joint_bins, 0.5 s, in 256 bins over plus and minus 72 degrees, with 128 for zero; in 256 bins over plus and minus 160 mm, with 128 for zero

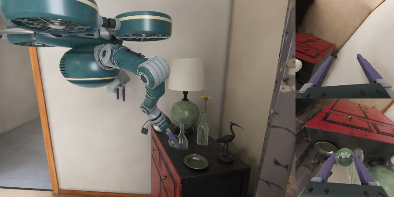R joints -14 82 -49 128 -8 -56 109, 236 -348 925, 53 -21 -82, 38 93 1, 57. L joints 48 62 -55 109 72 -93 41, 312 274 1021, 0 0 -100, 0 100 0, 80. Torso joints 701. Camera -306 -797 1292, 63 75 -22, 76 -64 -1

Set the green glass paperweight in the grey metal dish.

128 136 131 85 117 180 140 149 128 128 128 128 128 128 128 255 128
